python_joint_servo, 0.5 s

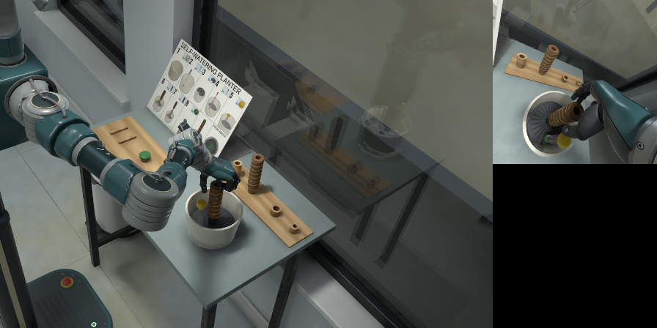R joints 88 82 -111 125 38 -62 83, 459 -327 196, 0 1 -100, 93 -37 0, 57, tips 15 11 125, 24 82 125, 6 82 125, -10 41 64, -21 39 58. Torso joints 784. Base. Camera -267 -1147 1313, 52 52 -68, 77 -62 12
arm.servo_j([1.541, 1.431, -1.929, 2.176, 0.658, -1.075, 1.443])
arm.gripper.move(0.057)
arm.move_thumb(0.015, 0.011, 0.125)
arm.move_index(0.024, 0.082, 0.125)
arm.move_middle(0.006, 0.082, 0.125)
arm.move_ring(-0.010, 0.041, 0.064)
arm.move_little(-0.021, 0.039, 0.058)
torso.move(0.784)
base.move(0.000, 0.000, 0.000)

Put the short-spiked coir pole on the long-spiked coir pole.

arm.servo_j([1.565, 1.445, -1.905, 2.192, 0.699, -1.100, 1.410])
arm.gripper.move(0.058)
arm.move_thumb(0.015, 0.010, 0.125)
arm.move_index(0.024, 0.083, 0.125)
arm.move_middle(0.006, 0.083, 0.125)
arm.move_ring(-0.010, 0.041, 0.066)
arm.move_little(-0.021, 0.039, 0.059)
